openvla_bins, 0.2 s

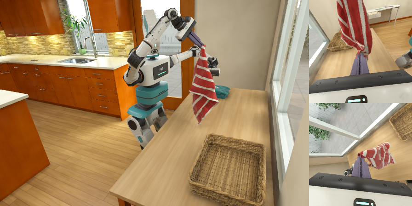R 279 -342 1135, 74 52 43, -58 82 1, 3. L 395 -134 1433, -36 79 -50, -88 -11 46, 2. Base. Camera 1558, -8 -90 -42

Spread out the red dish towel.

128 134 127 151 134 133 11 132 120 132 135 128 122 0 128 128 128
